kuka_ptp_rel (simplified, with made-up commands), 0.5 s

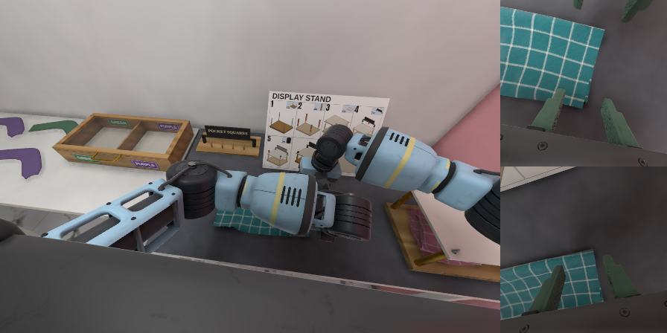R joints 91 31 -88 89 78 -80 59, 508 -141 874, -1 6 -100, -1 -100 -6, 53. L joints 83 -12 -93 86 48 -96 97, 380 -142 873, 33 5 -94, 0 -100 -6, 51. Torso joints 473. Base. Head 8 50. Camera 145 11 1389, 64 9 -77, 14 -99 0

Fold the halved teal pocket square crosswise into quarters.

R: PTP_REL {A1 -2.20, A2 0.18, A3 -2.34, A4 0.87, A5 -2.15, A6 3.27, A7 1.52}
R: GRIP(35.4)
L: PTP_REL {A1 -2.33, A2 0.49, A3 -4.52, A4 0.64, A5 -6.05, A6 2.47, A7 2.85}
L: GRIP(35.6)
